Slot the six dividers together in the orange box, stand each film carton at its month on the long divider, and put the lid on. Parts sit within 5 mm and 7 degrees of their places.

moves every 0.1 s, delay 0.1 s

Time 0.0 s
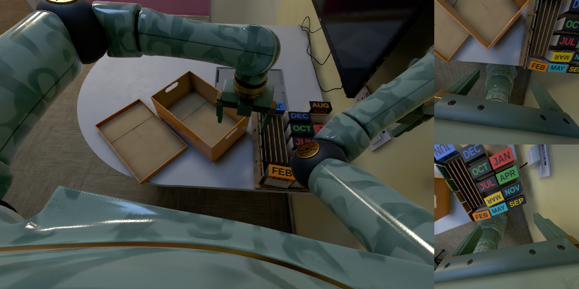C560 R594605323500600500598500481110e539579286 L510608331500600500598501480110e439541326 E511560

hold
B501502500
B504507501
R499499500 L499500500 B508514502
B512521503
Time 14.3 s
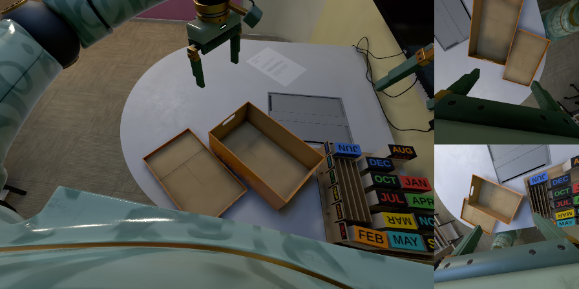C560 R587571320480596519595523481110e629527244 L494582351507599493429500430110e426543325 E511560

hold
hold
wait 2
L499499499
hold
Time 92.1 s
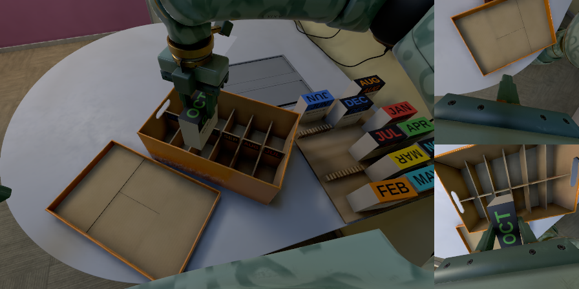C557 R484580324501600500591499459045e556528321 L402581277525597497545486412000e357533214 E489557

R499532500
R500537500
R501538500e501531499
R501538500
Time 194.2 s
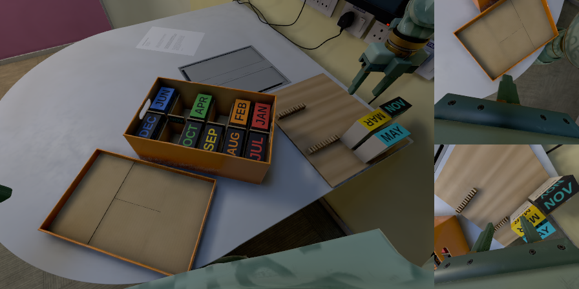C557 R598594355500600499599499485056e619534286 L402581277525597497545486412000e357533214 E489557

R519500500501519500500
R519500500501519500500
R519500501500519500500
R520501501500519500500
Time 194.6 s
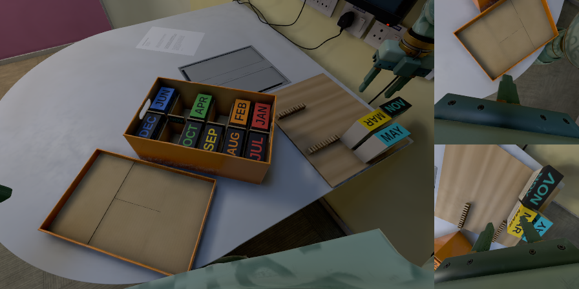C557 R606594355500600500591500458056e620534284 L402581277525597497545486412000e357533214 E489557

R519501500500519500500
R519500500500519500500
R518500501500519499500
R517500501500519499500
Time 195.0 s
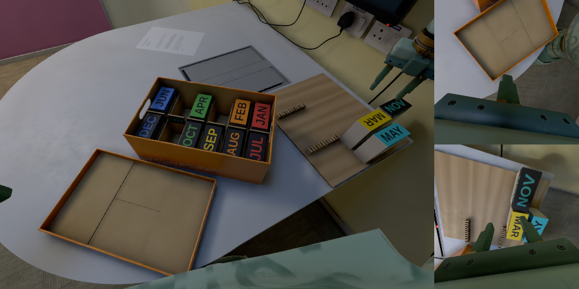C557 R615595356500600499575500434056e621534284 L402581277525597497545486412000e357533214 E489557

R514501500500519500500
R512502500500519500500
R512503500500519500500
R514505501500517500500e499497502
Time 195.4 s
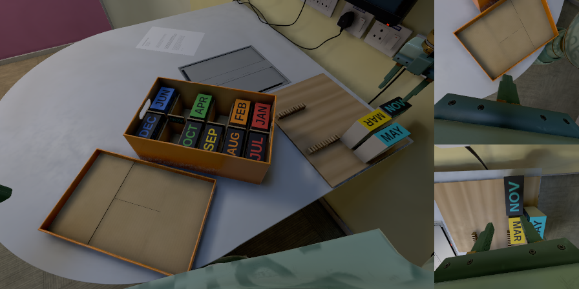C557 R620595356500600499554499416056e621535284 L402581277525597497545486412000e357533214 E489557

R522513501500511500500
R528520501
R523521500
R514516500
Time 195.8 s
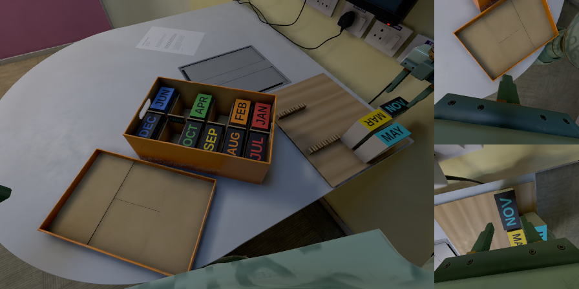C557 R630602356500600499545499411056e619535286 L402581277525597497545486412000e357533214 E489557

R506508500
hold
hold
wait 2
R500503499
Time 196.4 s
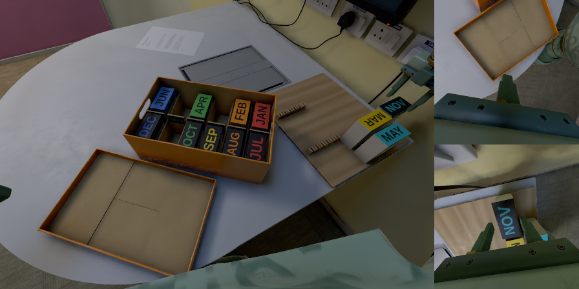C557 R631605356500600499545499411056e619536286 L402581277525597497545486412000e357533214 E489557

R500508498
R500513498
R500515499
R499514500
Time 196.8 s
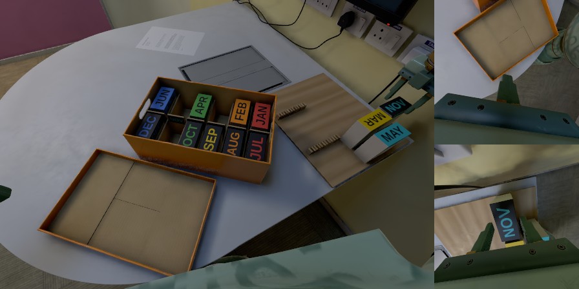C557 R631609356500600499546499411056e619538287 L402581277525597497545486412000e357533214 E489557

R500511500
R500506500
hold
hold
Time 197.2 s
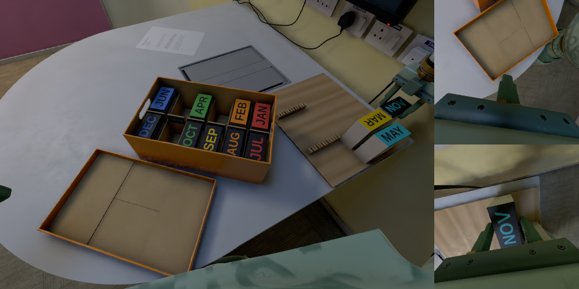C557 R631613356500600499545499411056e618539287 L402581277525597497545486412000e357533214 E489557

R500499500501500500486
hold
hold
R500499499
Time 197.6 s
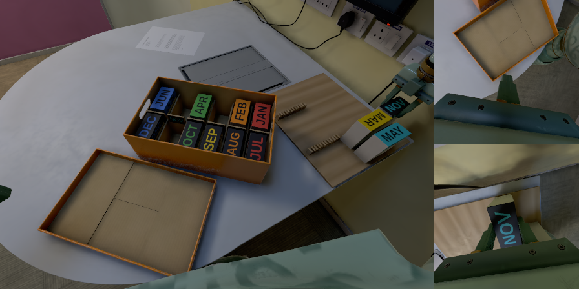C557 R631613356500600500546500411045e618539287 L402581277525597497545486412000e357533214 E489557

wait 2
R500492500
R500483500
R500469500
R500458499
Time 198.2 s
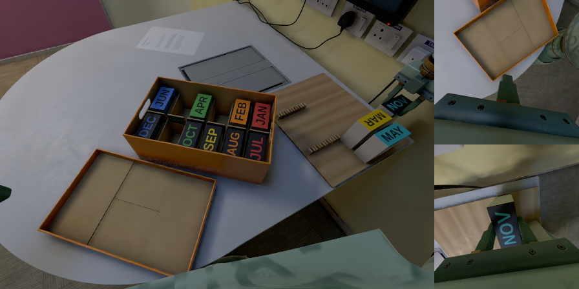C557 R631608356500600500546500411045e619537285 L402581277525597497545486412000e357533214 E489557

R500449499
R499445499
R493446499
R483451498
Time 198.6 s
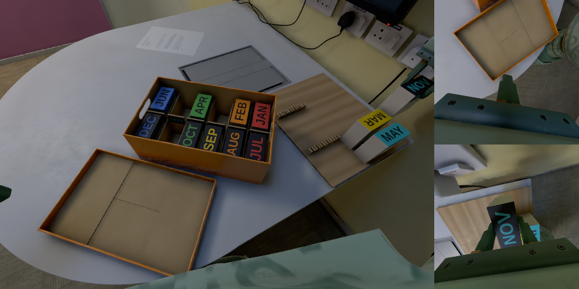C557 R631587356500600500545500411045e621531283 L402581277525597497545486412000e357533214 E489557

R467467495499496500500
R452484493500492500500
R445496492500490500500e503496496
R443499491500491500500
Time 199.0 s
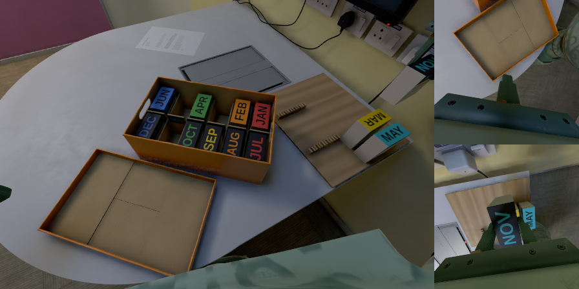C557 R616575354501600500552500415045e622529282 L402581277525597497545486412000e357533214 E489557

R442500491499492500500
R442500491499492501500
R442501491500491501500
R442501491500491501500
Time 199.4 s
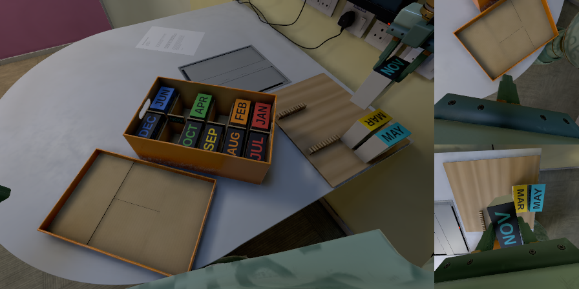C557 R592575350501600500562500421045e620528284 L402581277525597497545486412000e357533214 E489557

R442500491499492501500
R442500491499492501500
R442500491500492500500
R443500492500491500500e478489524
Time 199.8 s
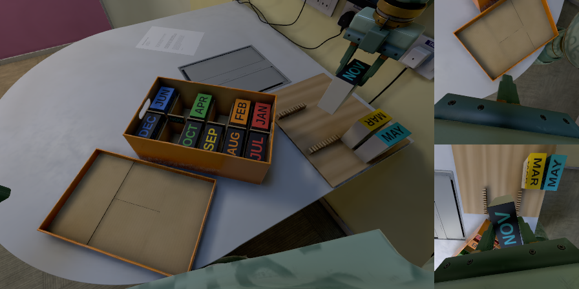C557 R568576347501600500571499429045e614526293 L402581277525597497545486412000e357533214 E489557

R444500492500491501500e475490525
R444500491500492501500
R444500491500492501500
R443499491500492501500
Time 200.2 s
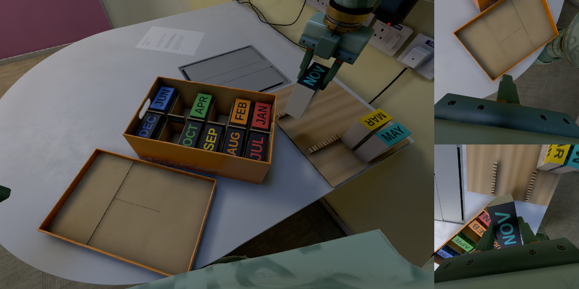C557 R544576344501600501579499439045e602522303 L402580277525597497545486412000e357533214 E489557

R444500491500492500500
R444500492500492500500
R444500492500491500500
R444500492500491501500
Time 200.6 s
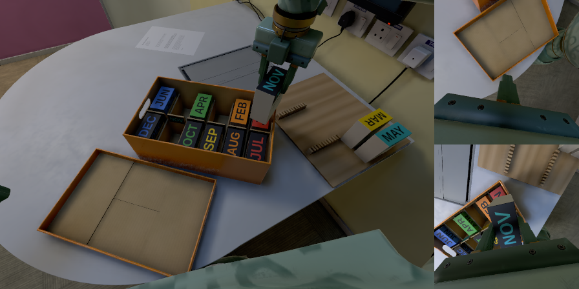C557 R524576341501600501585499447045e590519311 L402580277525597497545486412000e357533214 E489557

R444500492500492501500
R444499492500492501500
R444499492500492500500
R444499492500492500500e448504507
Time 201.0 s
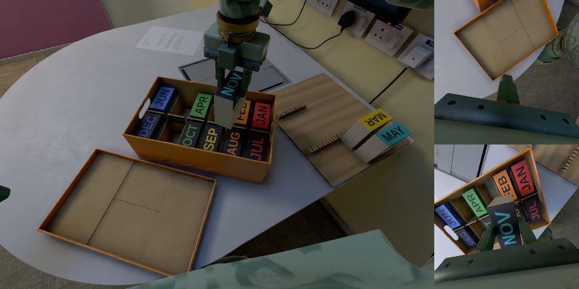C557 R497576337501600501591499459045e564518319 L402580277525597497545486412000e357533214 E489557

R444500492501492501500
R445500492501492501500
R449500493500492501500
R455500494500493500500
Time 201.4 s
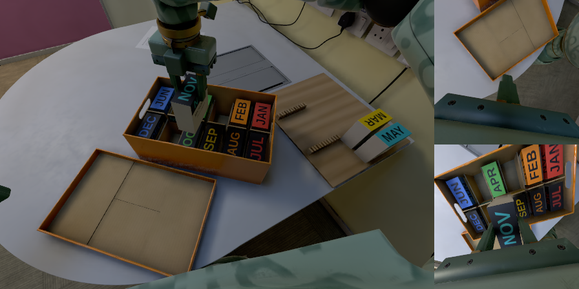C557 R474577334501600501595499470045e542520319 L402581277525597497545486412000e357533214 E489557

R467500496501495500500
R478499497501497501500
R489499499
hold
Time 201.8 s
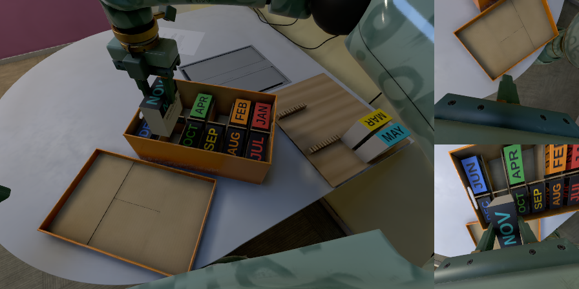C557 R461577332501600501597499477045e531521317 L402581277525597497545486412000e357533214 E489557

hold
hold
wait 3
R501498500
hold
